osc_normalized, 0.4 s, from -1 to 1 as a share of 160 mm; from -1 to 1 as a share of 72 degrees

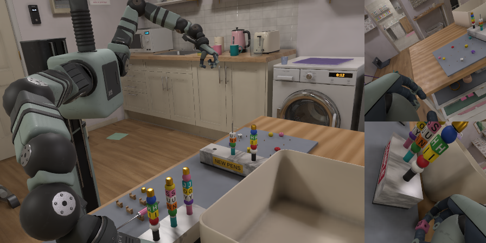R 400 -672 27, -1 5 -100, 97 24 0, 4, tips 15 26 90, 15 49 92, 5 37 54, -8 34 49. L 472 272 218, -15 -31 -94, -91 42 1, 13, tips 14 -21 90, 14 -58 92, 5 -36 62, -8 -34 55. Base. Camera 530 -993 410, -14 94 -32, 99 13 -8

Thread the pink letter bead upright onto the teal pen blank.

[0.015, 0.032, 0.565, 0.001, -0.001, 0.036, 1.00, 0.000, 0.000, 0.000, 0.000, 0.000, 0.000, 0.000, 0.006, -0.006, 0.000, 0.006, -0.009, 0.000, 0.000, 0.000, 0.000, 0.000, 0.000, 0.66, 0.000, 0.000, 0.000, 0.000, 0.000, 0.000, 0.000, 0.000, 0.000, 0.000, 0.000, 0.000, 0.000, 0.000, 0.000]
